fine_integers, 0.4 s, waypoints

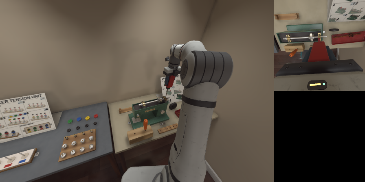R 605 -118 376, 1 0 -100, 32 -95 1, 42. Base. Camera 9 146 766, 79 -3 -62, -4 -100 0
60457,-11783,37576,30972,5023,218,4188,0,0,0

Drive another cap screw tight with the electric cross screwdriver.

59472,-12142,37050,31070,4484,80,3022,1,1,4
